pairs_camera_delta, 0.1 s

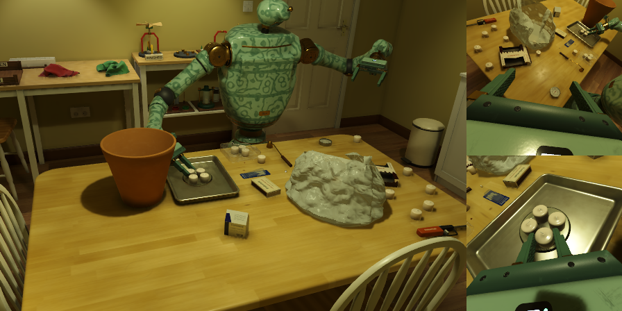R -176 61 1648, 72 69 -7, -44 37 -82, 34. L 609 -342 1898, -48 80 -36, -83 -28 49, 110. Base. Camera 810, 4 -90 -43

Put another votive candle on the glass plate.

R: position x=+0 y=+2 z=+1 grip=-10 | base forward=+0 left=+0 turn_left=+0.0
